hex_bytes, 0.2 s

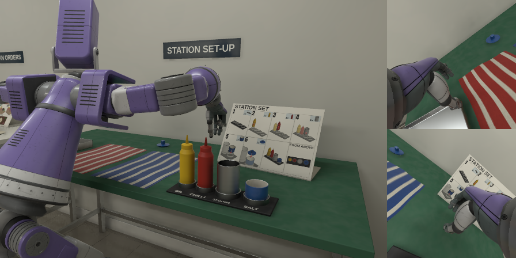R 82 221 1044, 0 100 -1, 47 0 89, 41, tips 15 19 124, 24 75 125, 6 75 125, -10 40 67. L -535 238 1455, 0 100 0, -47 0 -88, 70, tips 15 -4 125, 24 -88 126, 6 -89 126, -10 -40 66. Base. Camera 402, 0 19 98, 100 0 0

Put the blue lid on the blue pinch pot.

9E895286B8008008008FA8008008008008008008008008008008007F080080080080080080045E800800800800800800800800800800800800800800800
